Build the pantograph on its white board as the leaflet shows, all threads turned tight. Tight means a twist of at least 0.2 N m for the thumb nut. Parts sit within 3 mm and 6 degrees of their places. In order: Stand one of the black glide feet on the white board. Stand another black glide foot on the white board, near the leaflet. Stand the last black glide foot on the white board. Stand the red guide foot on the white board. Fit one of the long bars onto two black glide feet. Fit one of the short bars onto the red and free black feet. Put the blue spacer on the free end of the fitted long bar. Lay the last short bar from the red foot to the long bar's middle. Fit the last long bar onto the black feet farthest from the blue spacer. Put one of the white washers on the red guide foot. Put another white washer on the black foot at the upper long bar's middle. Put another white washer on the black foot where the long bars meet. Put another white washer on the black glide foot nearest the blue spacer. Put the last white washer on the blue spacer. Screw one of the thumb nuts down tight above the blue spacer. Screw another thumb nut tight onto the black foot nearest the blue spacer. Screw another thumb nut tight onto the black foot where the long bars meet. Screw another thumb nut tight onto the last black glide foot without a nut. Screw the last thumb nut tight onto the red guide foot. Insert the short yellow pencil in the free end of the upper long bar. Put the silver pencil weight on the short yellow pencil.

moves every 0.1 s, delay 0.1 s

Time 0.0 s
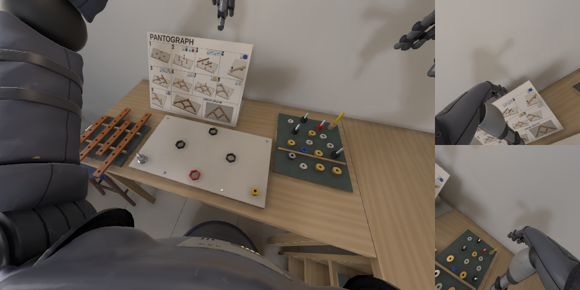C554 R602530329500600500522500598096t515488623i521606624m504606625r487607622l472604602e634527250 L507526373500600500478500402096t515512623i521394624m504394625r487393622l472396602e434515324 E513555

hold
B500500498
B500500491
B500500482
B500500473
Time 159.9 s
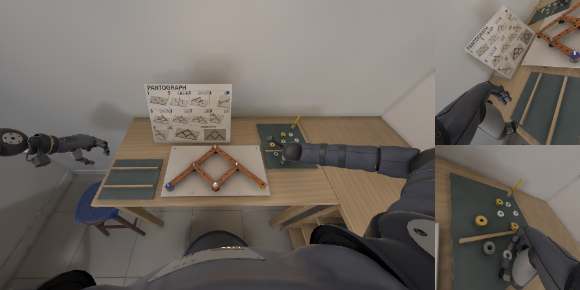C552 R587656347501600500571500570008t518530606i518563608m506543572r490541564l479539558e625567287 L383619327500600500445500417041t515481624i524425625m506425625r490460565l479461559e363548233 E491553

Rt500499500m500500497r500500497l500501498
Rm500500497
Rt500501500i501497499r499501498
R500499500
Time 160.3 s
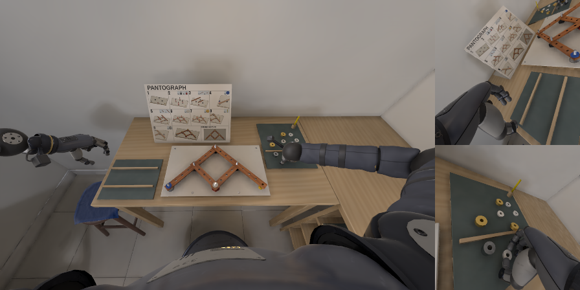C552 R587656347501600500571500570008t518529606i518562607m506543568r490541561l478540555e625567287 L383619327500600500445500417041t515481624i524425625m506425625r490460565l479461559e363548233 E491553

R500496500
R500491500t500502499i500497499
R500482500
R499472500
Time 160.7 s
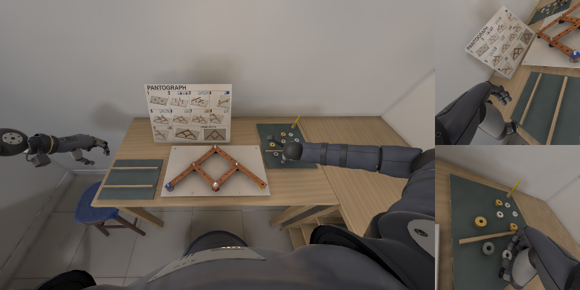C552 R587653347501600500571500570007t518530606i518562608m506543568r490541560l478540555e626565286 L383619327500600500445500417041t515481624i524425625m506425625r490460565l479461559e363548233 E491553

R492463498500498500500
R484458496500497500500e504486498
R470467494500495500500e497490509
R458480492500492500500i501496498m500501499l501500499e490500517
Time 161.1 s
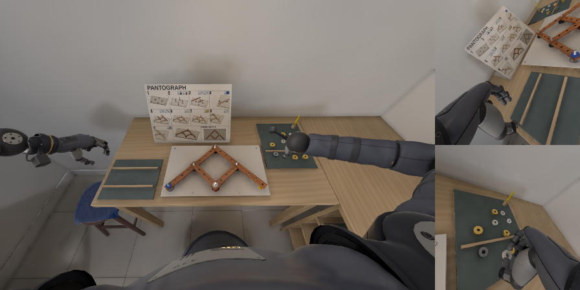C552 R582636346501600500569499573007t518530606i518562608m506543568r490541560l478540555e627560286 L383619327500600500445500417041t515481624i524425625m506425625r490460565l479461559e363548233 E491553

R452491492500491500500t500503499i501495498m500501498r500501498
R450497491499491500500t499501499i500497498
R449499490500491500500m500499500r500500499
R450500490500491500500m500500501r500500501e472511529
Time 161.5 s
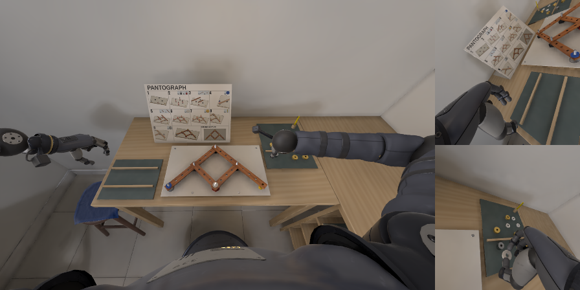C552 R561633341501600500558500581008t518530607i518562608m506544566r490542559l479540554e618565297 L383619327500600500444500417041t515481624i524425625m506425625r490460565l479461559e363548233 E491553

R450500490500491500500m500500501e469510529
R450500490500491501500e467512526
R451501490499491501500e465512524
R455501491499491500500e464510522
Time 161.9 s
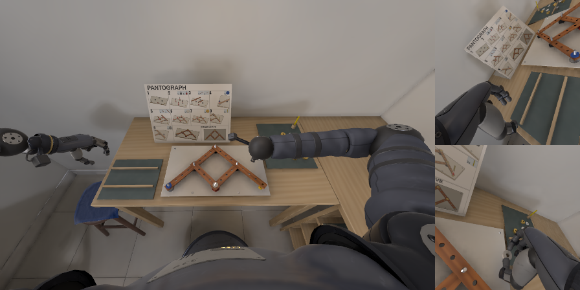C552 R538633337500600500546500589008t517530607i518562608m506544567r490542560l479540554e604570309 L383619327500600500445500417041t515481624i524425625m506425625r490460565l479461559e363548233 E491553

R466502493500493500500
R479504496500496501500
R490504498500498501500
R497504499
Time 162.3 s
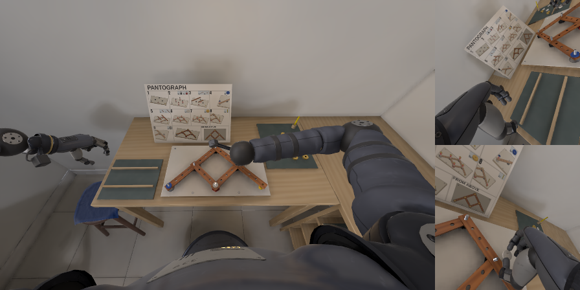C552 R525634334500600500538500592008t517530607i518562608m506544567r490542560l479540554e595573314 L383619327500600500444500417041t515481624i524425625m506425625r490460565l479461559e364548233 E491553

hold
R500502500
hold
hold
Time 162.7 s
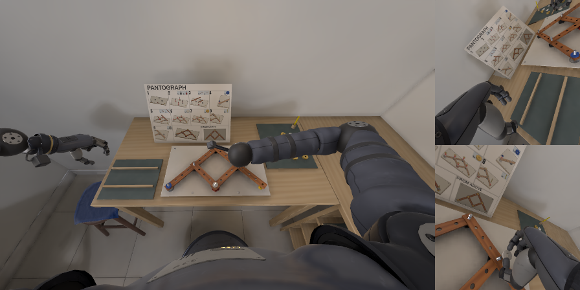C552 R525635334500600500538500593008t517530607i518562608m506544567r490542560l479540554e595574314 L383619327500600500445500417041t515481624i524425625m506425625r490460565l479461559e363548233 E491553

hold
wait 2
R500506500
R500512500500500499500
R500512500
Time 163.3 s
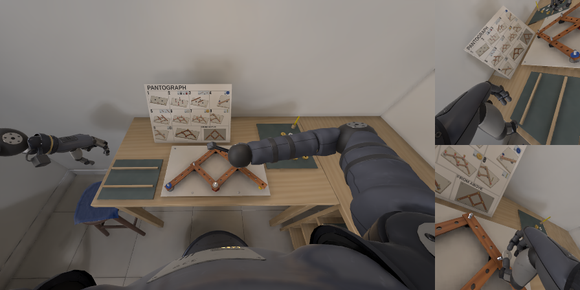C552 R525638334500600500538500593008t517530607i518562608m506544567r490542560l479540554e594575313 L383619327500600500445500417041t515481624i524425625m506425625r490460565l479461559e363548233 E491553

R500508500
R500506500
R500505500
R500504500
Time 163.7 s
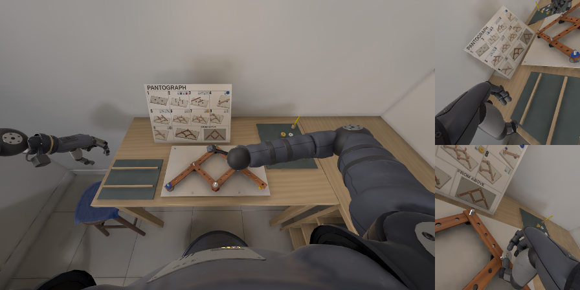C552 R525641334501600500538500593008t517530606i518562608m506544567r490542560l479540554e594576313 L383619327500600500445500417041t515481624i524425625m506425625r490460565l479461559e363548233 E491553

R500504500
R500504500i500497500
R500503500
hold
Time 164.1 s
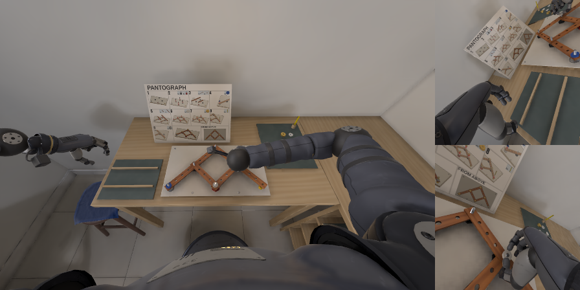C552 R525642334501600500538500593008t517530606i518562608m506544567r490542560l479540554e594577313 L383619327500600500445500417041t515481624i524425625m506425625r490460565l479461559e363548233 E491553

hold
hold
R500503500
R500506500
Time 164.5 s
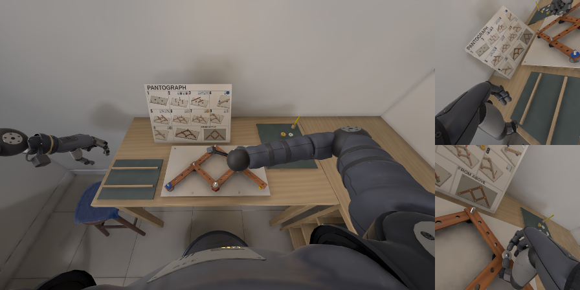C552 R525643334501600500538500593008t517530606i518562609m506544567r490542560l479540554e594578313 L383619327500600500445500417041t515481624i524425625m506425625r490460565l479461559e363548233 E491553

R500506499
R500505500t500501499
Ri500499500
Rt500499500i500501500
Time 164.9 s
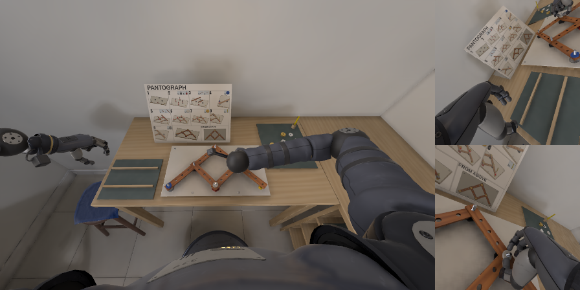C552 R525645334501600500538500593008t517530606i518562609m506544567r490542560l479540554e593579312 L383619327500600500445500417041t515481624i524425625m506425625r490460565l479461559e363548233 E491553

Rt500497500i500502500
Rt500495502i500504500
Rt499493501i499508500m500500501r500500501l500500501
Rt499495500i499507499m500499504r500499503l500499502
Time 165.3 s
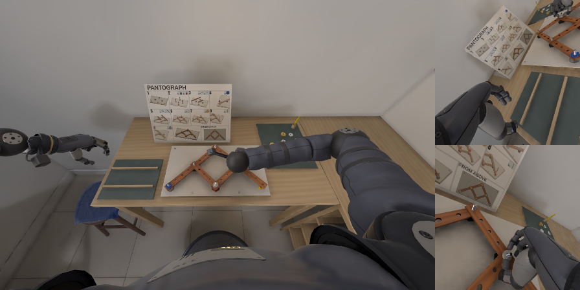C552 R525645334501600500538500593015t517525608i517567609m506544567r490542560l479540554e593579312 L383619327500600500445500417041t515481624i524425625m506425625r490460565l479461559e363548233 E491553

Rm500499505r500499505l500498503
Rt500500499i500501499m500500505r500498503l501498503
Rr500500502
Rm500500502r500500502l500500502
